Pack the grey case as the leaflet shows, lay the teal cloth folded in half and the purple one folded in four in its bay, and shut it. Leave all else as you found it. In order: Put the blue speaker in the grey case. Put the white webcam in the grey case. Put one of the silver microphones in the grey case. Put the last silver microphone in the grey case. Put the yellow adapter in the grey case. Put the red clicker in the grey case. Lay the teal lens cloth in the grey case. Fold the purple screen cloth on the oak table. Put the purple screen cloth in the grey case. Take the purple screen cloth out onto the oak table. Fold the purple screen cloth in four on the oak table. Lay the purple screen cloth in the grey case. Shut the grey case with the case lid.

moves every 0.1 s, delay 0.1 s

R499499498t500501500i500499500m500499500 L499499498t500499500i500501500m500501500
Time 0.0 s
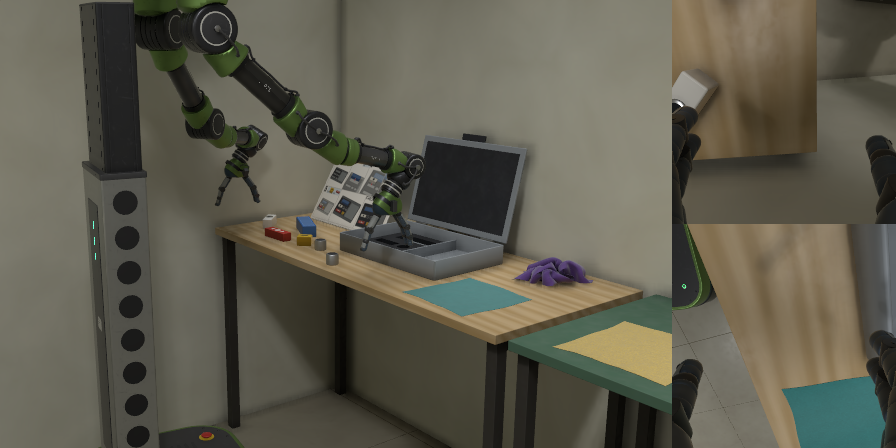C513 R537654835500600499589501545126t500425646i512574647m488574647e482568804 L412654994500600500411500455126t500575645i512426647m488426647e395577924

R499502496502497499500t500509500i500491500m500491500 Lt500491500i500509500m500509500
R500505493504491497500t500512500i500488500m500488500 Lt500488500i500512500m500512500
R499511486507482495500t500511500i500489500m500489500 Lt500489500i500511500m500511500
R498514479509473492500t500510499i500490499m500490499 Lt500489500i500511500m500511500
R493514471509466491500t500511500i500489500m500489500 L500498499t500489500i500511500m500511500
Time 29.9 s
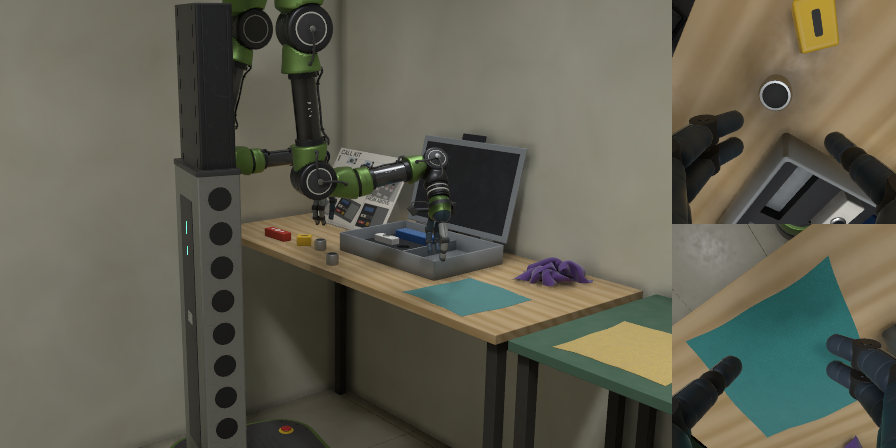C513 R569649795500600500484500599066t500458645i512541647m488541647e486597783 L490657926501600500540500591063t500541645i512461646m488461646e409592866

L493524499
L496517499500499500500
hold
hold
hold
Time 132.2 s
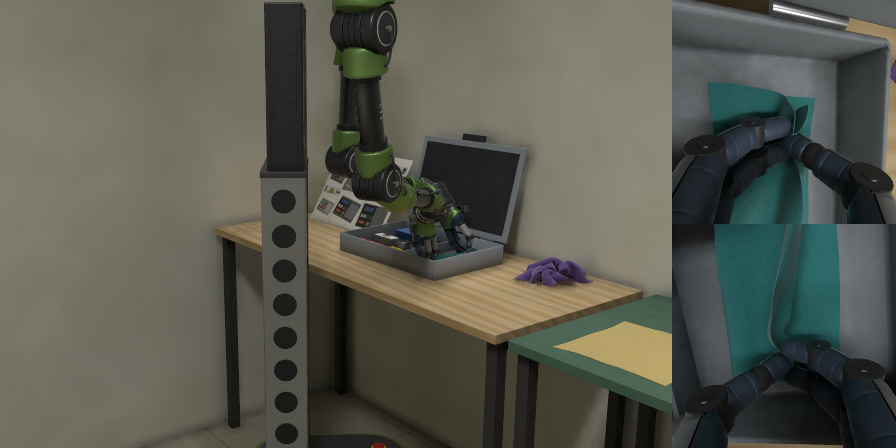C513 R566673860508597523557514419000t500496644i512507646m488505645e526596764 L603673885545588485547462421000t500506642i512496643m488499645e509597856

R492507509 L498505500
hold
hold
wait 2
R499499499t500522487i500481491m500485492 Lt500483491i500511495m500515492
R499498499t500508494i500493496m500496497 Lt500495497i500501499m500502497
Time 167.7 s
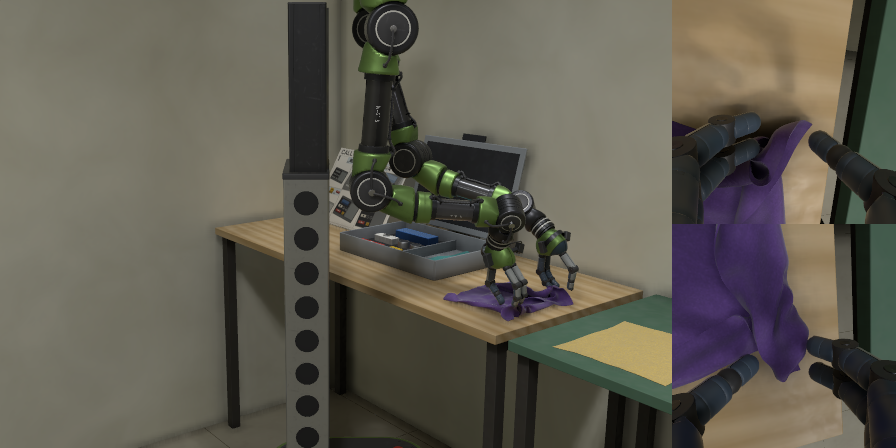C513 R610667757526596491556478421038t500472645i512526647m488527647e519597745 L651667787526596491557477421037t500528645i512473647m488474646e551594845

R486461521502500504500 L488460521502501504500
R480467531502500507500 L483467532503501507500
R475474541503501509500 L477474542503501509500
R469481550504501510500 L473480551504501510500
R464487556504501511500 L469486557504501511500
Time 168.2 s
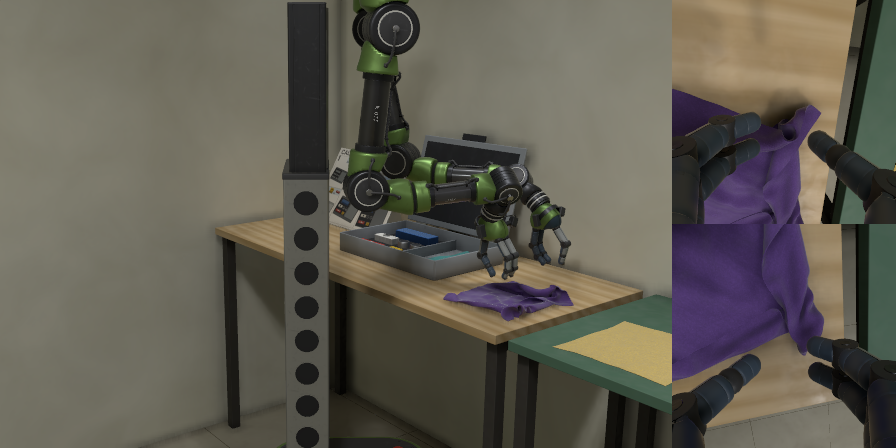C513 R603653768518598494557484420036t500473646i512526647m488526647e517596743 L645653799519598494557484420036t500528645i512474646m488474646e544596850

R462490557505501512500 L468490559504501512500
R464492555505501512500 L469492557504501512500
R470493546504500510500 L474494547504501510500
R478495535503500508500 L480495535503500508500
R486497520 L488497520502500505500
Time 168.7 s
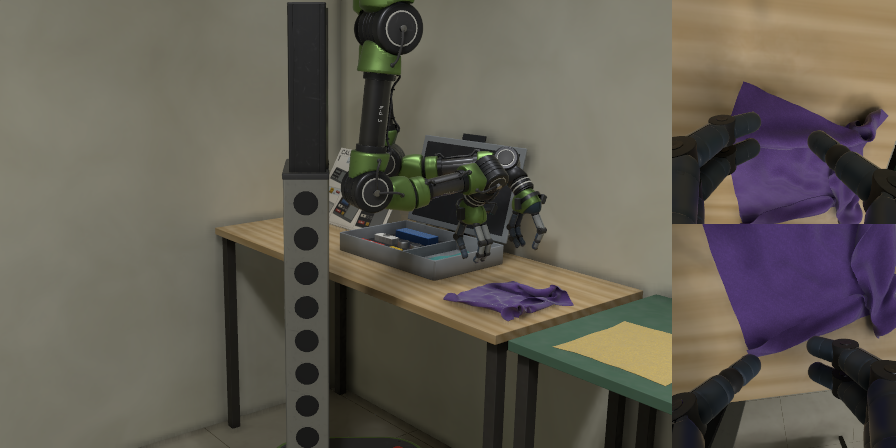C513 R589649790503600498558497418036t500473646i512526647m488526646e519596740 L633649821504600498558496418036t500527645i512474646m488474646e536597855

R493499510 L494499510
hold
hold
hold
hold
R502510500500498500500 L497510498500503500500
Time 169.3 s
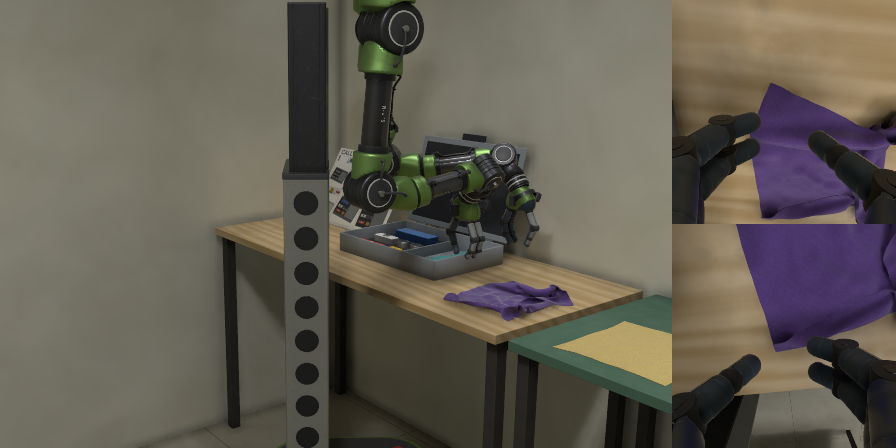C513 R586649793500600500558500418036t500473646i512526647m488526646e520596740 L631649825500600500558500418036t500527645i512474646m488474646e535597855

R506522501500496500500 L495523496500507500500
R510536502500493500500 L493537493500511500500
R512544503500491500500 L491546492500513500500
R511545503500491500500 L491547492500513500500
R509542502501492500500 L492545494500511500500
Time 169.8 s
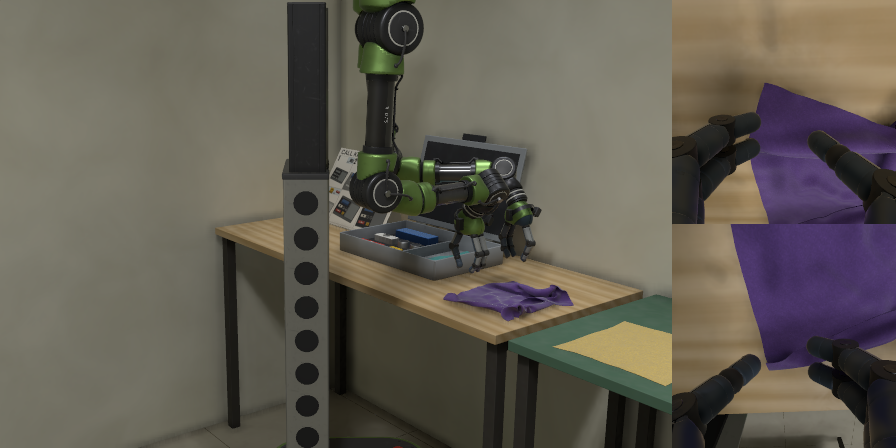C513 R590662794499600499565500424036t500473646i512526647m488526646e525597742 L628663822500600500546500411036t500527645i512474646m488474646e536597855

R505537501 L494539496
R501532498500497499500 L496533497500504499500
R496526496 L497526499
R492520492 L498520499
R486512487 L499513500
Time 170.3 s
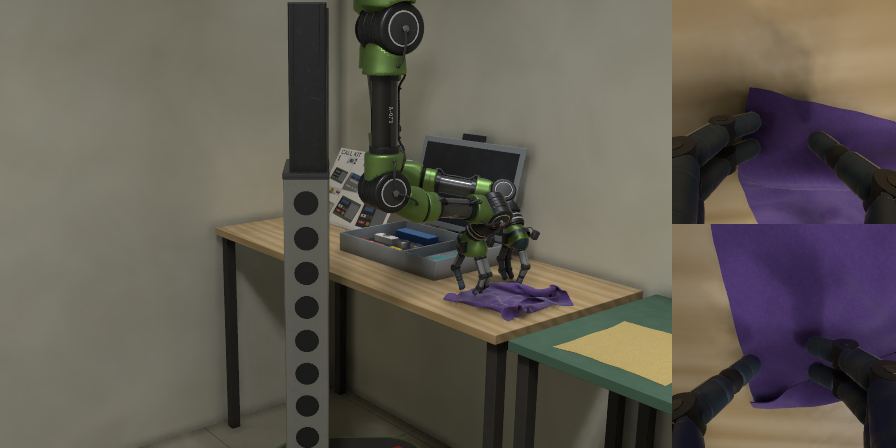C513 R591676794500600500569500427036t500473646i512526647m488526646e528597744 L627676821500600500540500408036t500527645i512474646m488474646e538597854

R483506483
R480502481 L500502500
R479501481 L499501500
R483503484
R488505488
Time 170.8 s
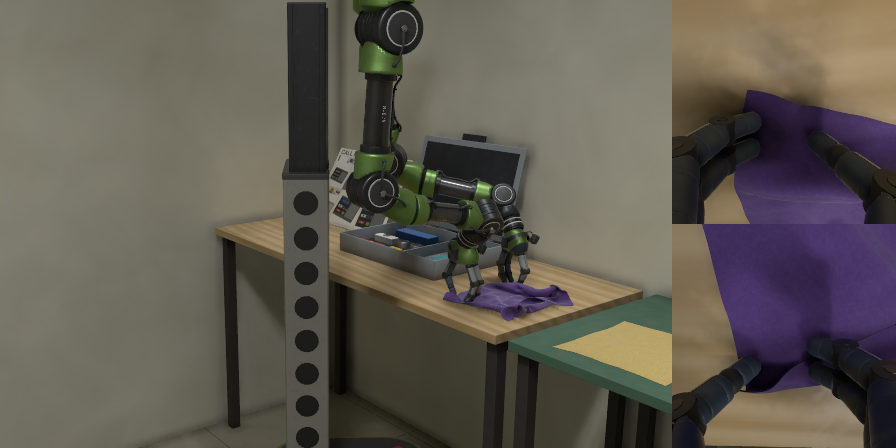C513 R584677786500600500569500427036t500473646i512526647m488526646e520596741 L627678821501600500540500408036t500527645i512474646m488474646e539597854

R493505493
hold
Lm500500501
Rm500501501 Li500500501
hold
Rm500502501
R498501500499500499500m500502502
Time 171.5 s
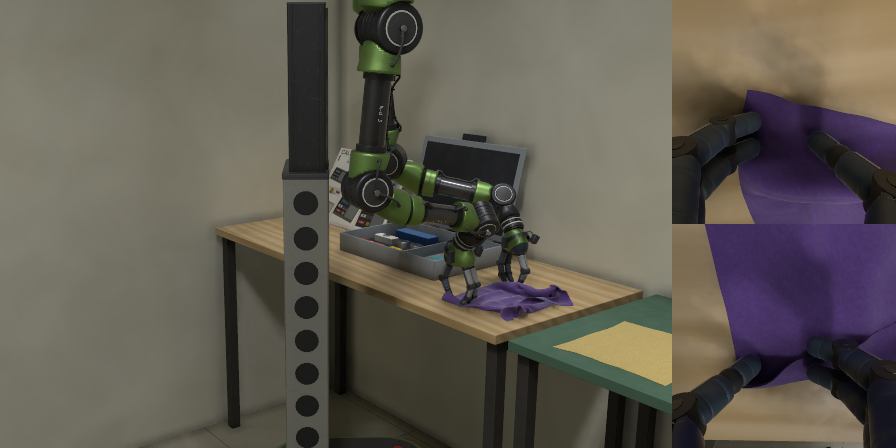C513 R582678785501600500569499428035t500473646i512526647m488525646e518596740 L627678821501600500540500408036t500527645i512474647m488474647e539597854

R498499501496498496500 L499502500
R497497501493497494500
R498495502492496492500m500503501
R498495502491496491500m500501500 Lm500499500
R497495500492495491500m500500499
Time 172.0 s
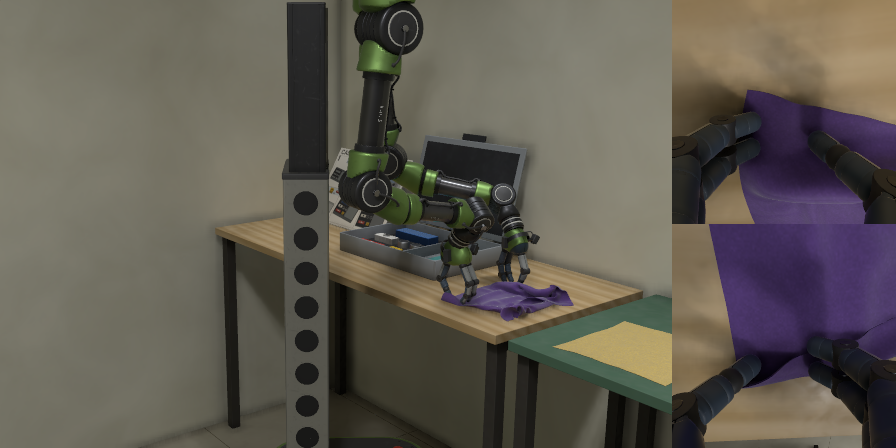C513 R582677785509599491571487431037t500473646i512526647m488527648e517596737 L627678821501600500540500408036t500527645i512474647m488474647e539597854

R496496498493493491500m500499499
R495497496493492491500
R495497495494491491500
R495498494494491492500 Li500501499
R495498493494492492500
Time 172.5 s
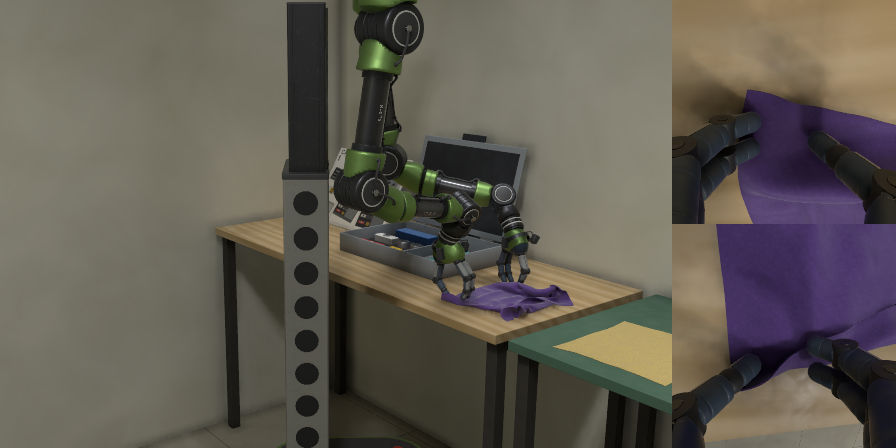C513 R581676783523596483576471441036t500473646i512526647m488526647e514595733 L627678821501600500540500408036t500527645i512474647m488474647e539597854

R496498493494492493500
R499498491495493494500
R503499489496493495500 Li500500501m500500501
R507500486497494496500
R508500486498494497500 Lt500500501
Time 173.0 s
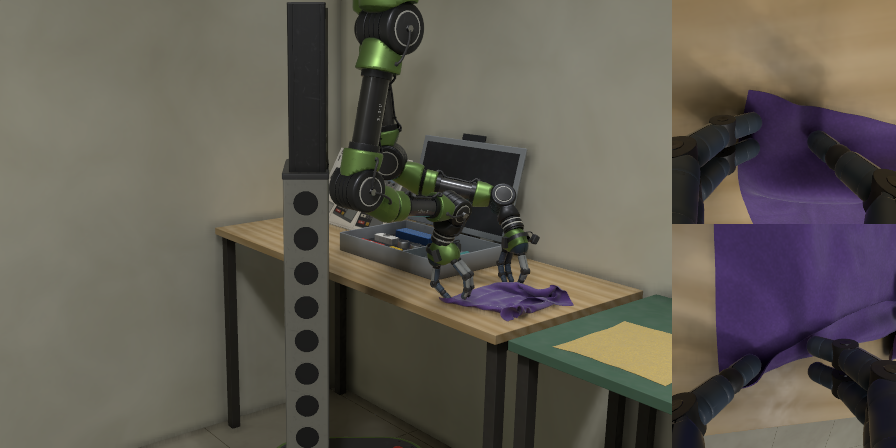C513 R581675779533592480578461451036t500473646i512526647m488526647e512594730 L627678821501600500540500408036t500527645i512475646m488474646e539597854

R507499488
R504499493 Li500499500
R502499497499499499500
R500500499
Lt500500499
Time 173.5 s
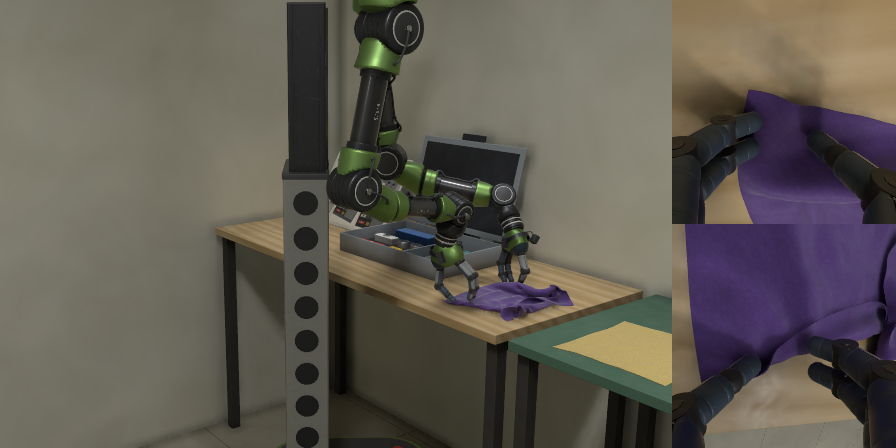C513 R583675776535591480579459455036t500473646i512526647m488526647e511594730 L627678821501600500540500408036t500527646i512474647m488474647e539597854

hold
R501500499
R505500496500499500500
R511500492
R515500489500498500500
R518499487500498500500
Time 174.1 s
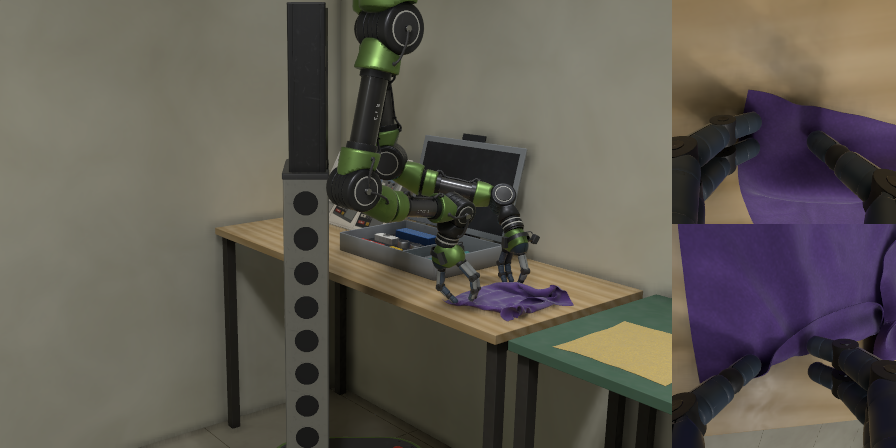C513 R585675774536591480580459456036t500473646i512526647m488526647e511594732 L627678821501600500540500408036t500527645i512474646m488474647e539597854

R519499486500498500500
R519499485
R519500485500499500500 Lt500500501i500499501m500501500
R519500485
R516498489500501501500
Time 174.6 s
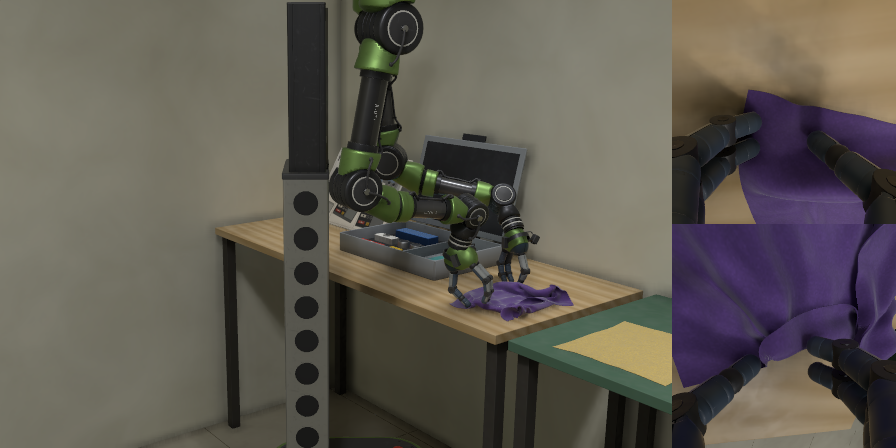C513 R593675769536592482581460457036t500473646i512526647m488526647e512595737 L627678821501600500540500408036t500527645i512474647m488474647e539597854

R511496495501502502500
R501494505503505505500 Li500498500
R493492514505507508500
R486494519507509510500 Lt500501500
R482497519508509511500
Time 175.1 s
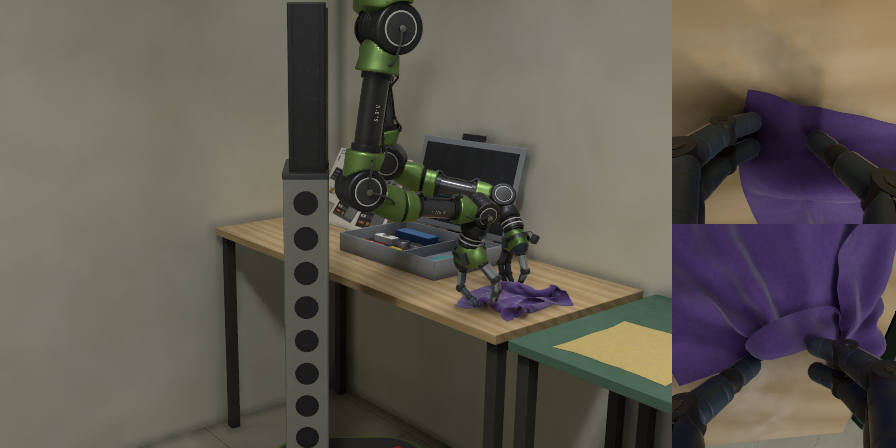C513 R595673769529594483581467451036t500473646i512526647m488526647e515596739 L627678821501600500540500408035t500527646i512474647m488474647e539597854

R480500519509509511500
R479501518509509512500
R479502518510509512500
R480502518509509512500
R481502517509509511500 Lt500501500
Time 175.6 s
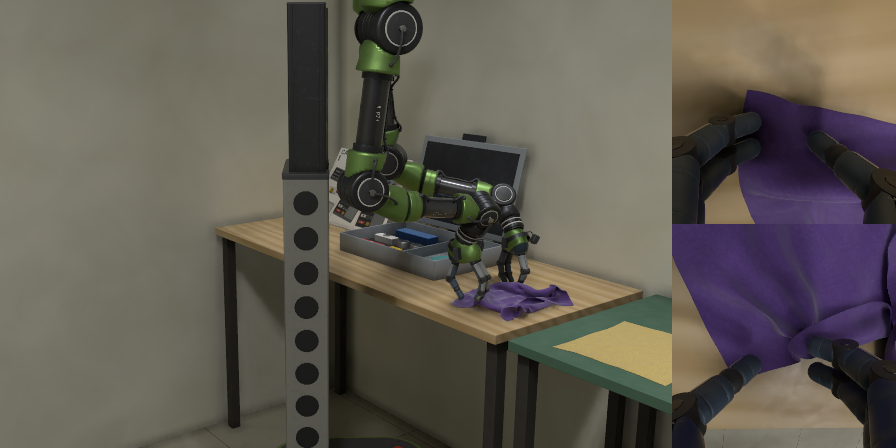C513 R587674777511599493577487438036t500473646i512526647m488526647e516596739 L627678821501600500540500408036t500527646i512474646m488474646e539597854

R483502515507508510500 Li500499501m500500501
R488502510505505507500
hold
hold
L499502500i500499500m500499500
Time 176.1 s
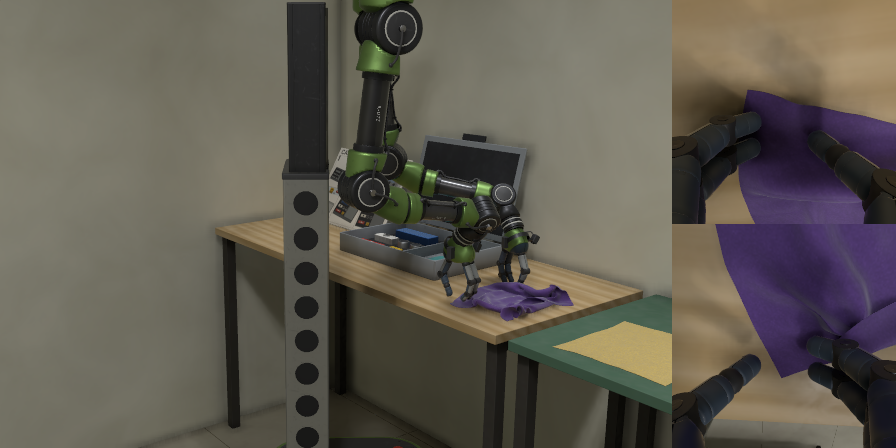C513 R581674782500600500573500431036t500473646i512526647m488526647e516596740 L627678821501600500540500408036t500528645i512474647m488474647e539597854

Lt500499500
hold
R501499500498498498500
R504499499496494494500
R506498498493491490500
R507498497491488488500
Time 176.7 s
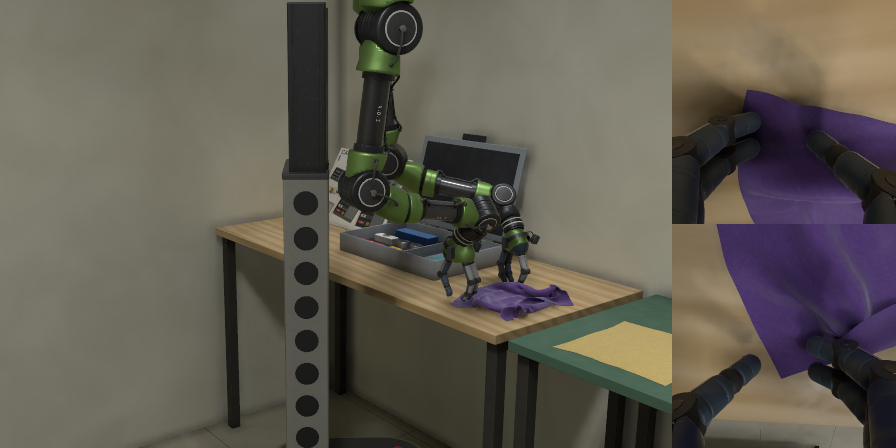C513 R582674782504600498575496434036t500473646i512526647m488526647e516596739 L627678821501600500540500408036t500527645i512473647m488474646e539597854

R508499497490487487500
R507500497490488487500
R505503498491490489500 Lt500501500
R502507499493494491500
R498508502496498494500
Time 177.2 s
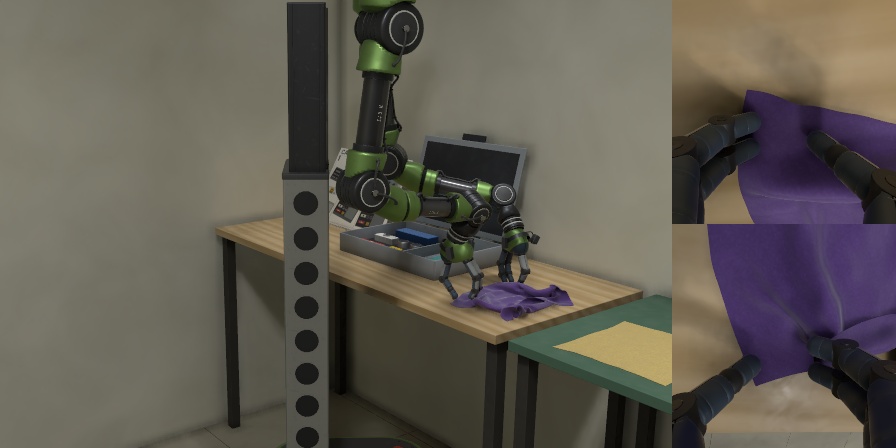C513 R586675780522597486582474449036t500473646i512526647m488526647e516596736 L627678821501600500540500408036t500527645i512473647m488474646e539597854

R493506505499503498500 Li500500501
R489503508501506500500
R487502510501508502500
R487502510502509503500
R488501510502509503500t500497501
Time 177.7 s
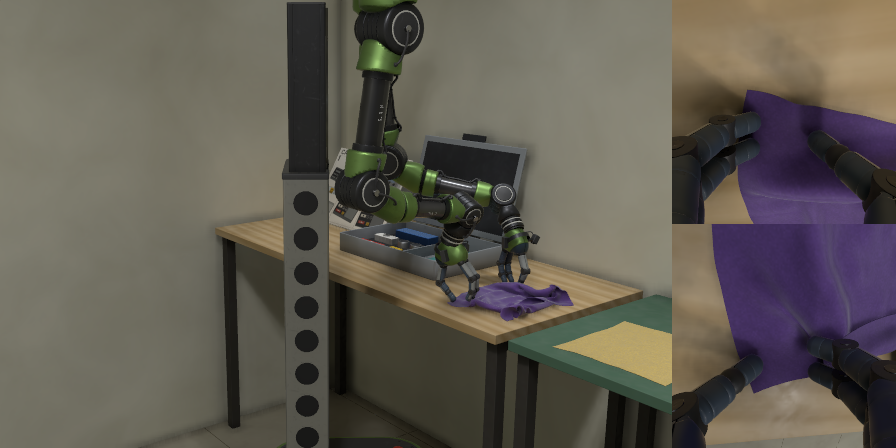C513 R583676783523596484579472445034t500475645i512526647m488526647e516595734 L627678821501600500540500408036t500527645i512474647m488474646e539597854

R490502507504508505500 Lm500500501
R494503504506505507500t500496501 Li500501500
R498504501508503510500
R501504499509502511500t500495501
R502504498510501511500
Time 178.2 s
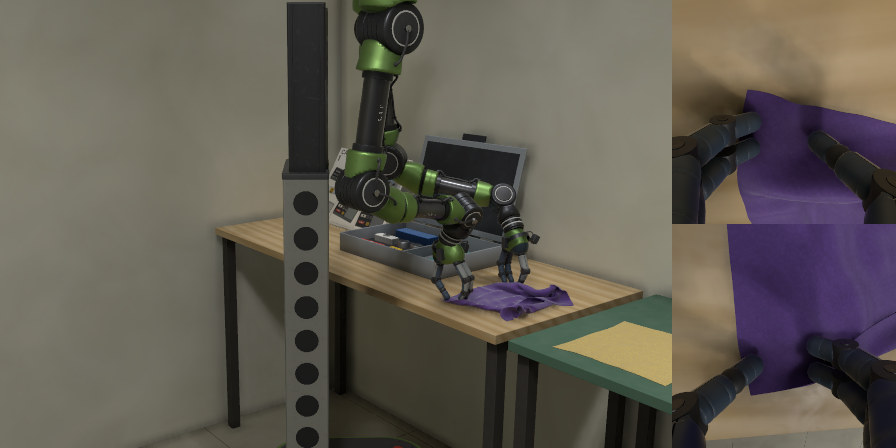C513 R580677785513599489576483437034t500475645i512526647m488526647e516596736 L627678821501600500540500408036t500528645i512474647m488474647e539597854

R502505498510501511500
R501504498508501509500t500495501
hold
hold
Lm500500499
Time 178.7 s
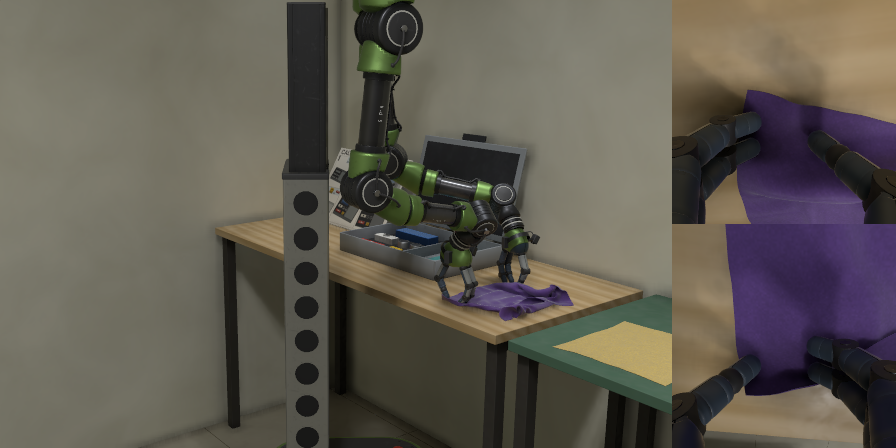C513 R580678785500600500576500435036t500472646i512526647m488526646e518596740 L627678821501600500540500408036t500528645i512474647m488474647e539597854

Lm500500499
Lm500499500
Rt500502500i500496500m500496500 Lt500496500i500505500m500504501
Rt500505500i500495500 Lt500495500
Ri500495500m500496500 Li500505500m500505500
Rt500505500i500495500m500496500 Lt500495500i500505500m500505500
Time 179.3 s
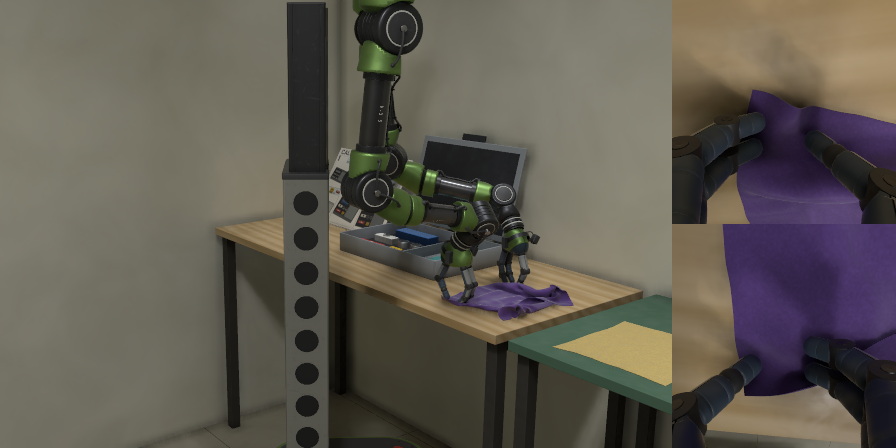C513 R580678785500600500576500435030t500475645i512522647m488522646e518596740 L627678821501600500540500408029t500523645i512478647m488477647e539597854

R499502500t500505500i500495500m500496500 Lt500495500i500505500m500505500
Rt500505500i500495500m500496500 Lt500495500i500505500m500505500
Rt500505500i500495500m500496500 Lt500495500i500505500m500505500
Rt500505500i500495500m500496500 Lt500495500i500505500m500504500
Rt500505500i500495500m500496500 Lt500496500i500505500m500504500
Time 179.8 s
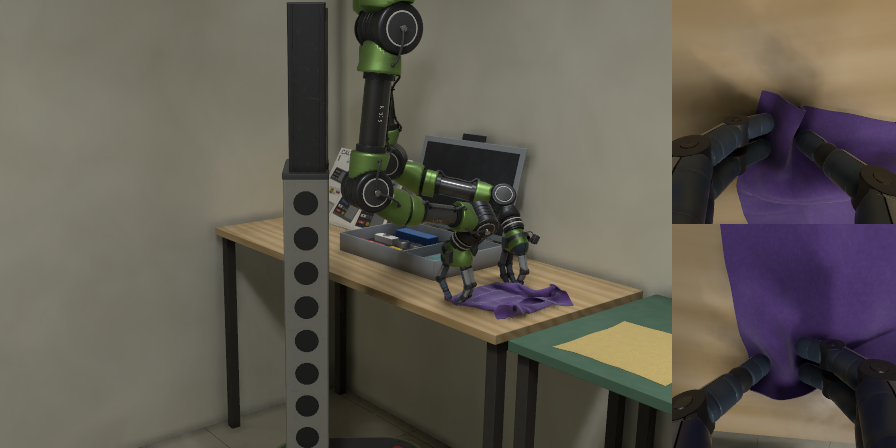C513 R580678785500600500576500435017t500482645i512516647m488517646e518596740 L627678821501600500540500408015t500516645i512485646m488484646e539597854

Rt500504500i500495500m500496500 Lt500496500i500505500m500504500
Rt500504500i500495500m500496500 Lt500496500i500505500m500504500
Rt500504500i500495500m500496500 Lt500496500i500505500m500504500
Rt500504500i500495500m500496500 Lt500495500i500505500m500504500
Rt500504500i500495500m500496500 Lt500495500i500505500m500504500
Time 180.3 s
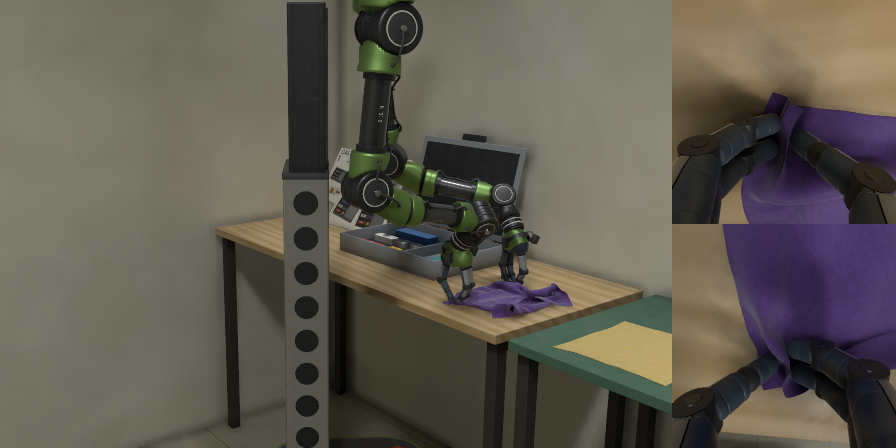C513 R580678785500600500576500435005t500488645i512509647m488512646e518596740 L627678821501600500540500408004t500511645i512491647m488489646e539597854

Rt500504500i500495500m500496500 Lt500496500i500505500m500504500
Rt500504500i500495500m500496500 Lt500495500i500505500m500504500
Rt500504500i500495500m500496500 Lt500495500i500506500m500505500
Rt500499500i500494500m500495500 Lt500500499i500506500m500506500
Ri500499499m500494500 Lt500500499i500502499m500507499
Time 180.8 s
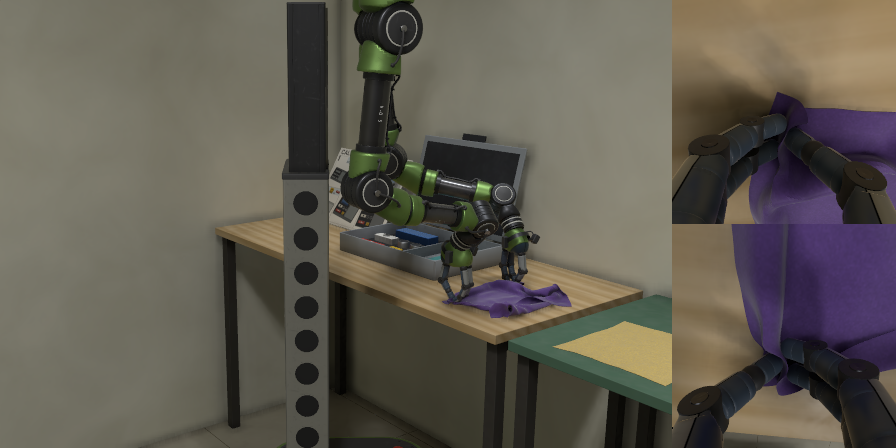C513 R580678785501600500576500435000t500490646i512505648m488508647e518596740 L627678821501600500540499408000t500509647i512494648m488491648e539597854

Ri500499499 Lm500508499
Rm500494499 Lt500493498i500506498m500505498
Rt500506498i500493498m500495498 Lt500483492i500514494m500512494
Rt500516493i500485494m500489494 Lt500474485i500521489m500519489
Rt500525486i500479489m500482489 Lt500472483i500524487m500522488
Rt500527484i500478487m500480488 Li500523487
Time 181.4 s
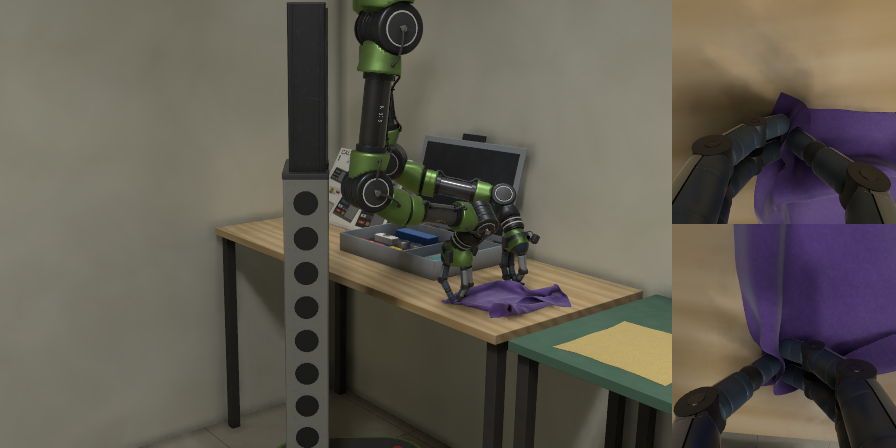C513 R580678785500600500576500435000t500489645i512504647m488505646e518596740 L627678821501600500540500408000t500509645i512496647m488495647e539597854

hold
R499500499i500479488 L499500500
R500491497m500482491 L500491498
R502481494 L502480495
R504472493t500524486 L503472493
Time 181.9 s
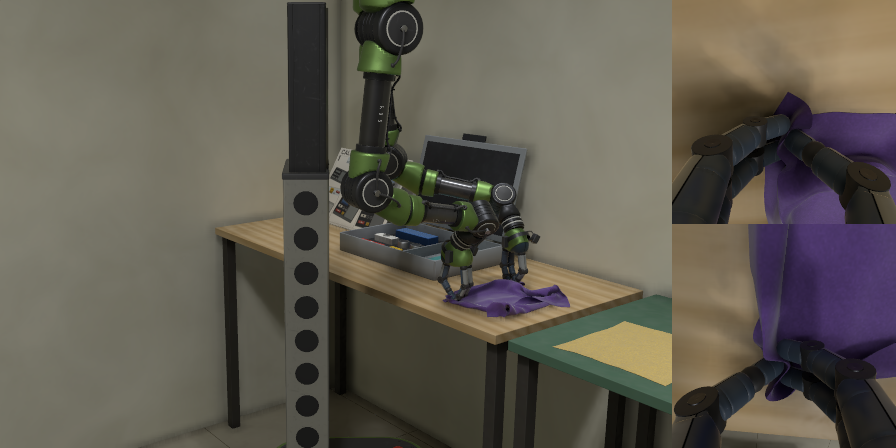C513 R581676784500600500576500435000t500491644i512503646m488503645e518596740 L628676820501600500540500408000t500509645i512496647m488495646e538597854

R504471493 L503471493
R502479496 L502479496
R501489498 L501488498
hold
hold
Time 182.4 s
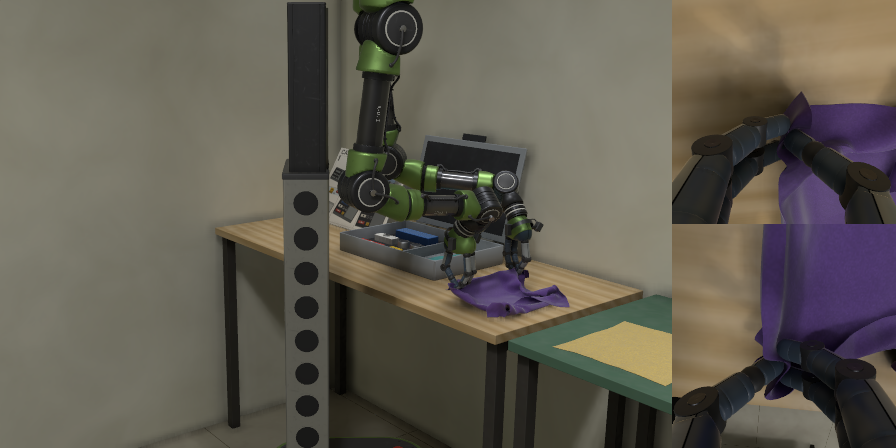C513 R582668782500600500576500435000t500491644i512503646m488503645e516596739 L629668819501600500540500408000t500509645i512496647m488495646e538597854

hold
R499499500
hold
R499498500 L499498500
R501489497 L501489497
R503477494501501500500 L504477494500499500500
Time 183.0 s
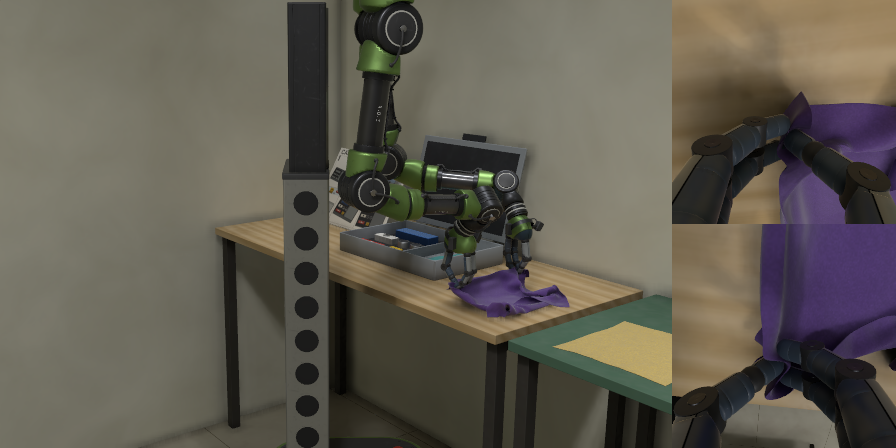C513 R582667782500600500576500435000t500491644i512503646m488503645e516596740 L629667818501600500540500408000t500509645i512496647m488495646e538597854

R505462490502503498500 L507461491
R507451487503505496500 L508450488
R507444485505509492500 L509443487500499500500
R507441485507512489500 L509441486500498500500
R505441487509514489500 L509441488
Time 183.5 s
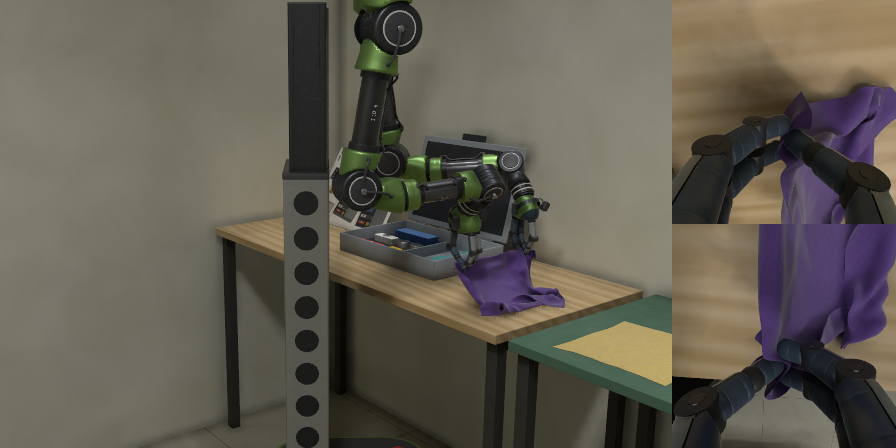C513 R585648777508600506570499428000t500491644i512503646m488503645e510595740 L632648814501600500541500409000t500509645i512496647m488495646e541597853

R504442490510514489500 L506441491500498501500
R500443497512514492500 L502443499500497501500
R495445504513513496500 L498445506500496500500
R489447514515511501500 L491448517500496500500
R483449523515508505500 L485449525500495500500
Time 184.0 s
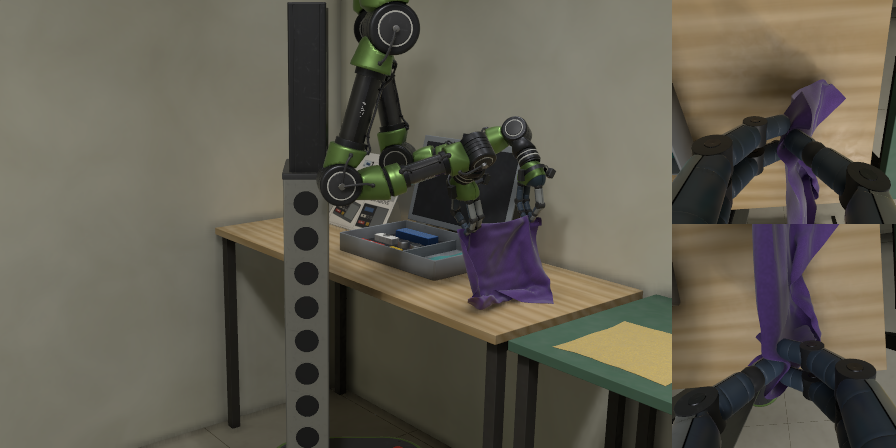C513 R585625777519596520555506416000t500491644i512503646m488502645e501592742 L633624814501600500545499411000t500509645i512496647m488495646e546596851

R478453532514503509500 L479454534500495501500
R474458539511499513500 L475459540500494501500
R471466544506494515500 L472467545500494501500
R469473548501490516500 L470473547500493500500
R468482551497487515500 L468482550501493500500
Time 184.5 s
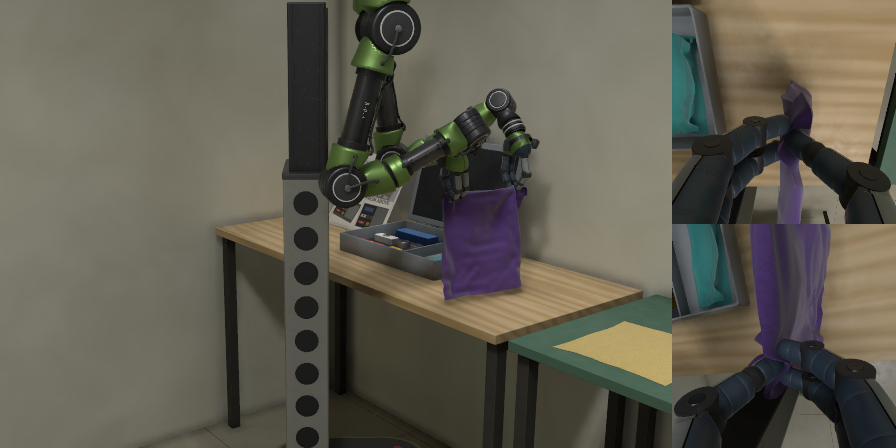C513 R575609793503595531553525419000t500491644i512503646m488502645e507594738 L624608830501600499553499415000t500508645i512496647m488496646e540597854

R468488552494487514500 L467489550501493500500
R471494546496491511500 L471495544501494501500
R476497536499496507500 L476498535501495501500
R484499522502500504500 L485499521
R492500510502501502500 L492500510
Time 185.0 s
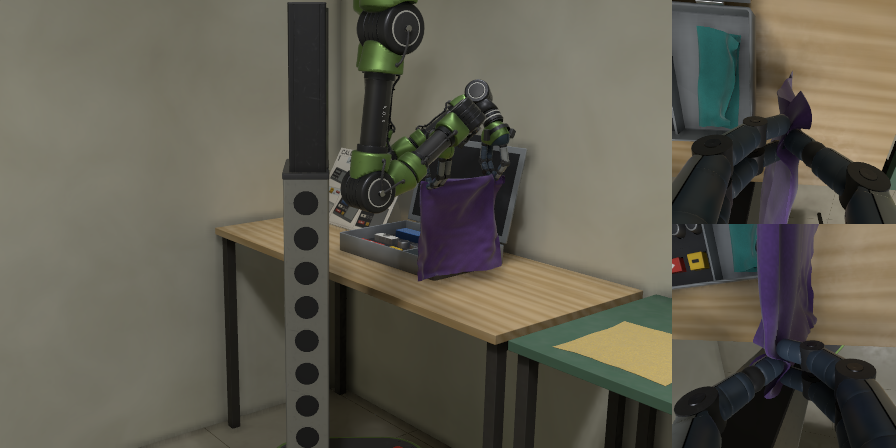C513 R564605810487596526558529424000t500491644i512503646m488502645e519596737 L613605846501600500559499419000t500508645i512496647m488496646e531597856

hold
hold
hold
hold
hold
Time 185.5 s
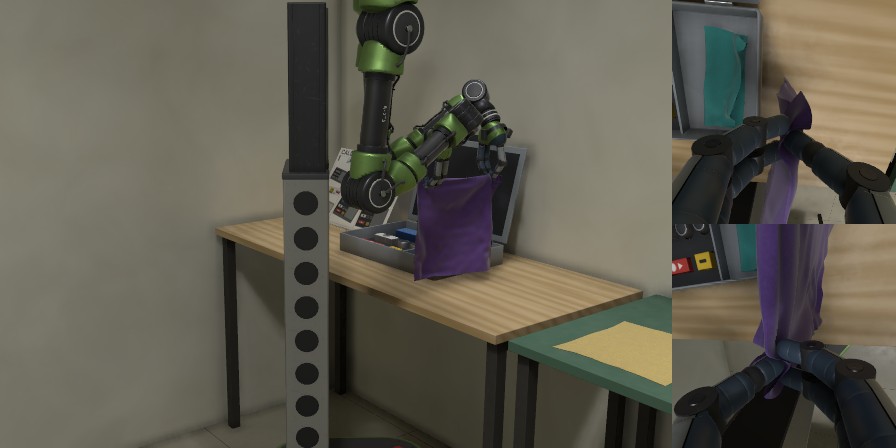C513 R564606810486595528557531424000t500491644i512503646m488502645e519596737 L613606847500600500560500420000t500508645i512496647m488496646e530597856

hold
hold
hold
hold
hold
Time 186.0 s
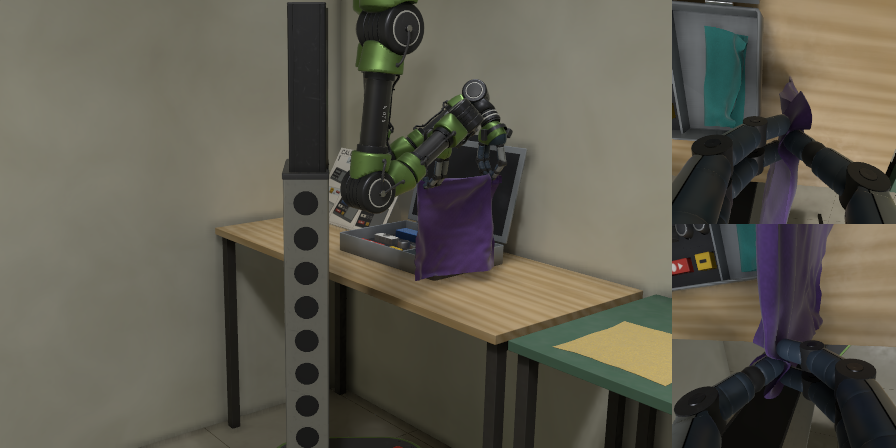C513 R564606810486595528557531424000t500491644i512503646m488502645e519596736 L613606847500600500559500420000t500508645i512496647m488496646e530597856

hold
hold
hold
hold
hold
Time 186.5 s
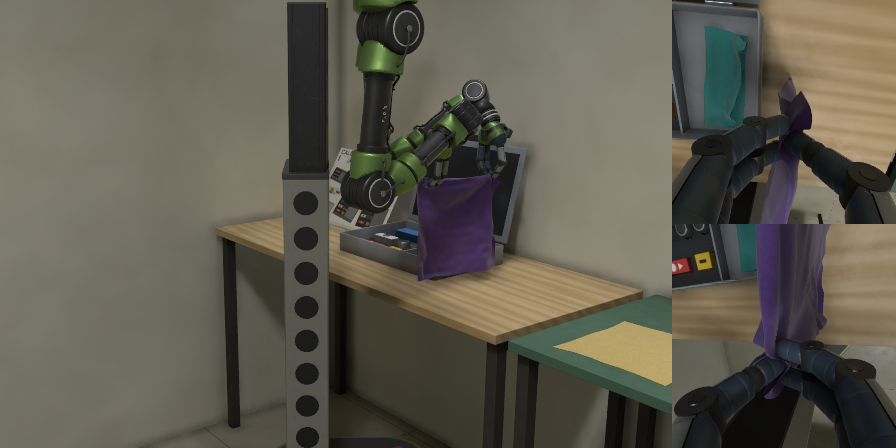C513 R564606811486595528557531424000t500491644i512503646m488502645e519596736 L613606847500600500560500420000t500508645i512496647m488496646e530597856

hold
hold
hold
hold
hold
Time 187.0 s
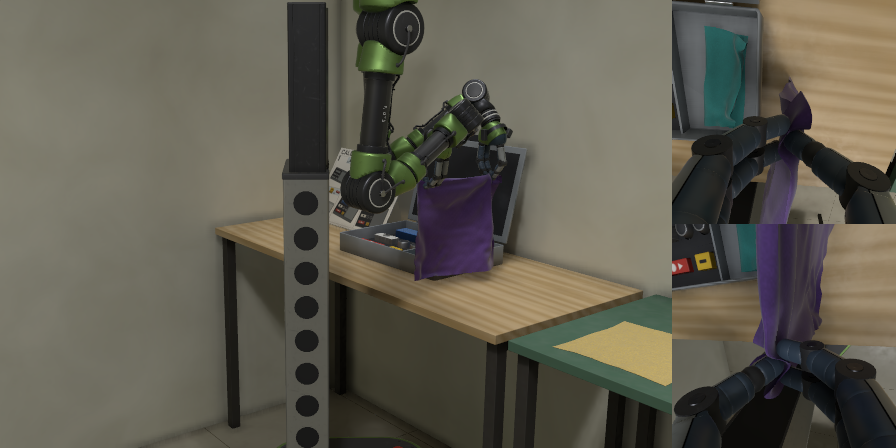C513 R564606811486595528557531424000t500491644i512503646m488502645e519596736 L613606847500600500560500420000t500508645i512496647m488496646e530597856

hold
hold
hold
hold
hold
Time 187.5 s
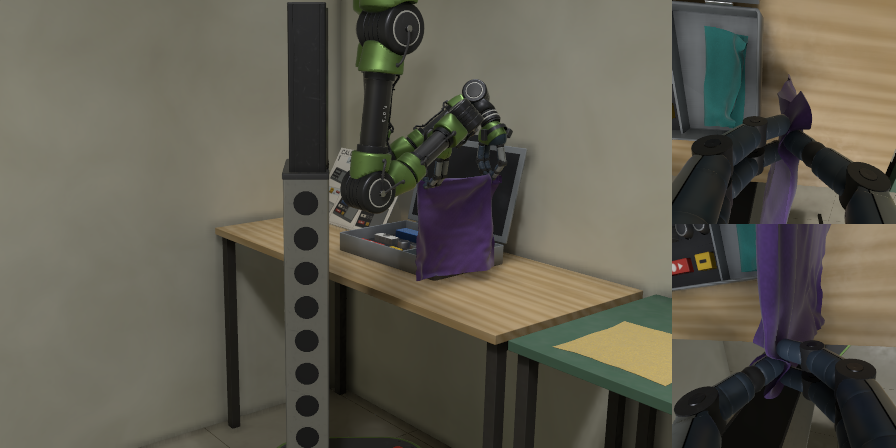C513 R564606811486595528557531424000t500491644i512503646m488502645e519596736 L613606847500600500560500420000t500508645i512496647m488496646e530597856

hold
hold
hold
hold
hold
